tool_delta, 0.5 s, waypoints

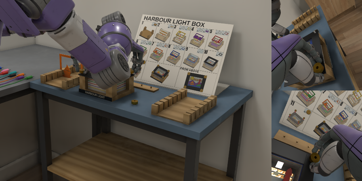R -9 411 1385, -1 100 0, 71 1 70, 22, tips 15 30 123, 24 67 125, 6 66 124, -10 40 61. L -198 412 1381, 0 100 1, -91 -1 42, 23, tips 14 -27 124, 24 -66 125, 6 -66 125, -10 -40 59. Base. Camera 503, 1 34 94, 100 -2 0

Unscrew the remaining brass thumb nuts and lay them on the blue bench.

R501500500498500570495t501505500i500499500m500497500r500500505 L501498499501499569482t501492499i499504499m500504499r500500505 B500500500
